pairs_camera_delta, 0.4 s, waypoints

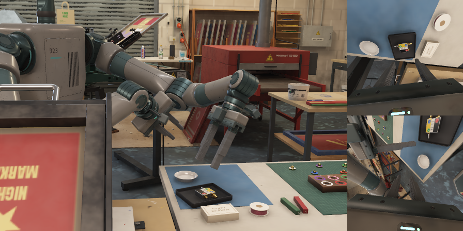R 5 50 1280, 45 40 80, -68 73 2, 30. L 102 136 1194, -43 90 -4, 49 20 -85, 70. Camera 502, 2 -98 -21

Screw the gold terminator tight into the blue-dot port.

R: position x=+0 y=+0 z=+0 rotation rx=-0.1 ry=+0.0 rz=-0.1 | L: position x=+1 y=-2 z=+0 rotation rx=+0.0 ry=+0.0 rz=+0.1
